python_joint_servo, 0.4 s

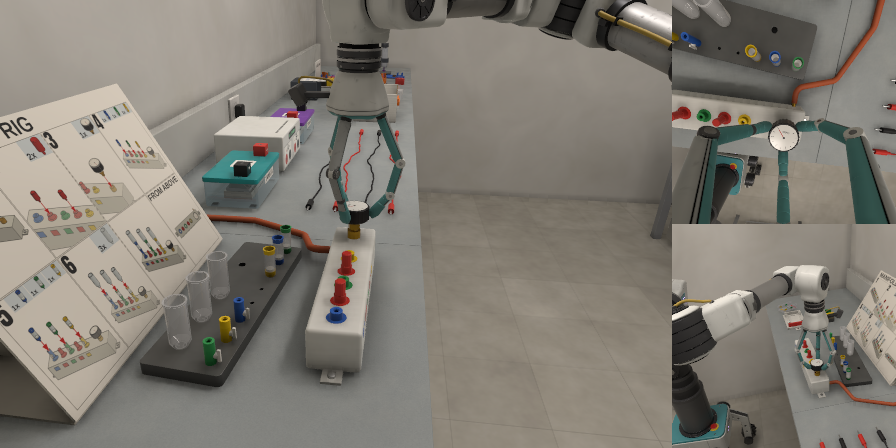R joints 133 56 -111 112 107 -88 160, 592 -290 101, 0 0 -100, -32 -95 0, 40, tips 0 -27 199, 22 13 199, -23 12 199. Torso joints 196. Camera 486 400 393, 17 -89 -41, -98 -19 1
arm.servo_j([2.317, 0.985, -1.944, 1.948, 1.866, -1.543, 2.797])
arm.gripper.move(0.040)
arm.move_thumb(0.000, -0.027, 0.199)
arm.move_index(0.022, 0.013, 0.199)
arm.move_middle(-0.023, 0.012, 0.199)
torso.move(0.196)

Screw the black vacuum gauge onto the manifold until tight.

arm.servo_j([2.262, 0.992, -1.887, 1.945, 1.848, -1.568, 2.134])
arm.gripper.move(0.047)
arm.move_thumb(0.000, -0.030, 0.199)
arm.move_index(0.026, 0.015, 0.199)
arm.move_middle(-0.026, 0.014, 0.199)
torso.move(0.198)
